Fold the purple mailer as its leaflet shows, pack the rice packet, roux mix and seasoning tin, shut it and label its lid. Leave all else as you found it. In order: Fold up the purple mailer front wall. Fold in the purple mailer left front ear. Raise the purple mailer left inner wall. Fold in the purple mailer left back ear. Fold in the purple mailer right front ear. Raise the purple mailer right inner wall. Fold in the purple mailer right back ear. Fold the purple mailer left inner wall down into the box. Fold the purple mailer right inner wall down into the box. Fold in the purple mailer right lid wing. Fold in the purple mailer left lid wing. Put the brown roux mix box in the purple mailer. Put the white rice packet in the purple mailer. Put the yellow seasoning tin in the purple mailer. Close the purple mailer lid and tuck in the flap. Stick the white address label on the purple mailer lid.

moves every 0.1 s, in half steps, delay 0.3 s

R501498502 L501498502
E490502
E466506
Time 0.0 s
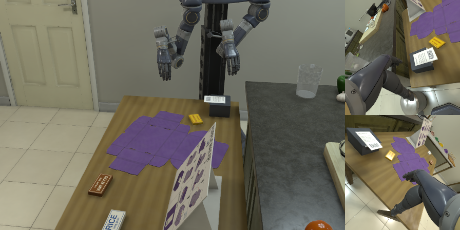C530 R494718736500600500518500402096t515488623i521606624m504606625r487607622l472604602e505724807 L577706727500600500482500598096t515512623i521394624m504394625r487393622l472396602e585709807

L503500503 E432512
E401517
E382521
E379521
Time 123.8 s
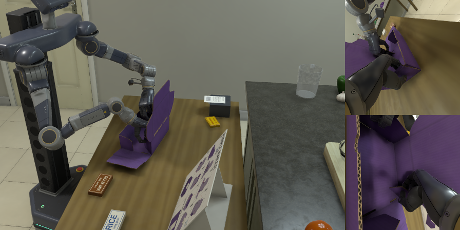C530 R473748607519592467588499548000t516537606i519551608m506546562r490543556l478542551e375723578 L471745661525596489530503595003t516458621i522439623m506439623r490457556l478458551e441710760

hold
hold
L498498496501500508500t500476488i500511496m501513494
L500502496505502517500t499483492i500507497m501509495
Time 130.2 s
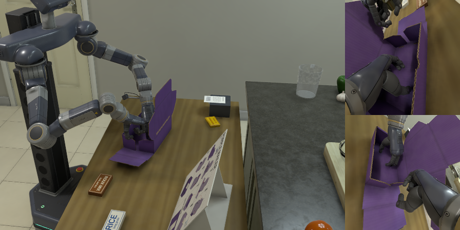C530 R462733596509599490576499565013t517527607i517567608m506543574r490540566l478539559e370713568 L472754638502600500475500597058t515492624i524419625m506417625r490460567l479461559e453706740

Rt501487514i500516515m499505523 Lt501497501
Rt501475517i503530516m498527543 Li500493501
Rt499471513i506532509m499552545
Rt499473503i505520502m500551528 L498534505i501492500
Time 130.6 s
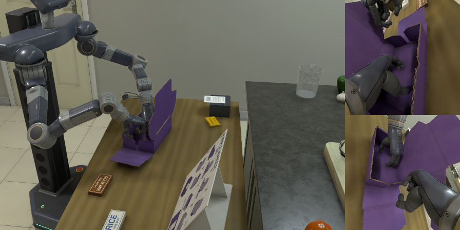C530 R462733596509599490576499565013t517527607i517567609m506543575r490540566l478539559e370713568 L471754638502600500475501597059t515491624i523419625m507417625r490460567l479461559e453706740

Rt497484499i504507500m503539508
Rt498492498i502504499m502519500 Lt502497500
Li501491500
Lm499498500
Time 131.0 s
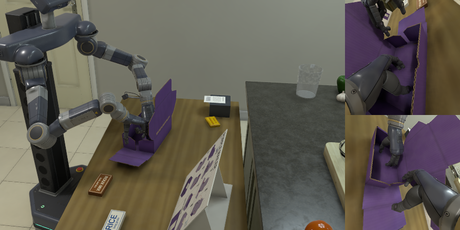C530 R462733596510599490576499565083t517496625i522602625m504587625r490540566l478539559e370713568 L471754638502600500475501597059t515491625i523418626m507416625r490460567l479461559e453706741

R502500499500502500500t500508501i500495501m500496500
R499500492503506503500t500517502i500484502m500488500e497494493 Li501491500m499499500
R495500483509510507500t500517501i500484501m500488500 Li501490500
R490498471515516511500t500513500i500488500m500488500
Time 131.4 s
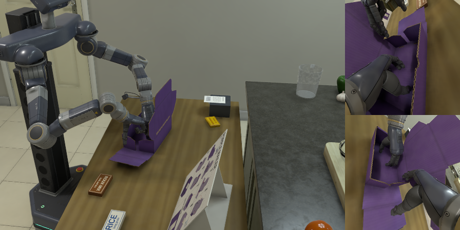C530 R462733596510599490576499565096t515488623i524606624m506606625r490540566l478539559e370713568 L471754638502600500475501597059t515491624i524418625m507415625r490460567l479461559e453706741

R489496468519520514500t500512500i500490500m500488500 L497532503504498500500
R489496463521522513500t500515500i500488500m500488500 Lm500501501
R487496464521522513500t500508500i500488500m500488500
R487496464522522512500t500504500i500490500m500488500 Lt502499501i500491500m500502501
